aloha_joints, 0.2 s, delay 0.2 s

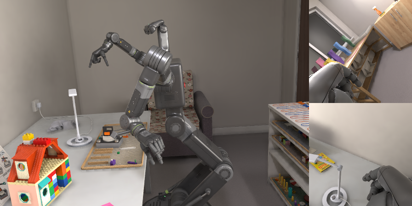R joints 106 61 -64 102 -81 82 -133, 461 -226 478, -5 41 -91, 99 12 0, 72, tips 15 -12 123, 15 106 124, 7 44 75, -10 40 66, -22 39 60. L joints 8 119 -62 126 62 -89 158, 48 622 170, -38 25 -89, 52 -74 -42, 35, tips 15 -12 124, 15 -81 125, 7 -44 74, -10 -41 66, -22 -39 60. Torso joints 283. Base. Camera -52 1745 696, 8 -97 -24, -100 -6 -7
[0.138, 2.083, -1.089, 2.201, 1.089, -1.553, 2.754, 0.37, 0.015, -0.012, 0.124, 0.015, -0.081, 0.125, 0.007, -0.044, 0.074, -0.010, -0.041, 0.066, -0.022, -0.039, 0.060, 1.858, 1.067, -1.121, 1.782, -1.419, 1.438, -2.318, 0.75, 0.015, -0.012, 0.123, 0.015, 0.106, 0.124, 0.007, 0.044, 0.075, -0.010, 0.040, 0.066, -0.022, 0.039, 0.060, 0.283, 0.000, 0.000, 0.000]

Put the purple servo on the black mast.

[0.138, 2.083, -1.089, 2.203, 1.089, -1.555, 2.757, 0.37, 0.015, -0.012, 0.124, 0.015, -0.081, 0.125, 0.006, -0.044, 0.073, -0.010, -0.041, 0.065, -0.021, -0.039, 0.060, 1.858, 1.069, -1.121, 1.784, -1.419, 1.437, -2.318, 0.75, 0.015, -0.012, 0.123, 0.016, 0.106, 0.124, 0.006, 0.044, 0.075, -0.010, 0.040, 0.067, -0.021, 0.040, 0.059, 0.283, -0.012, 0.108, 0.180]
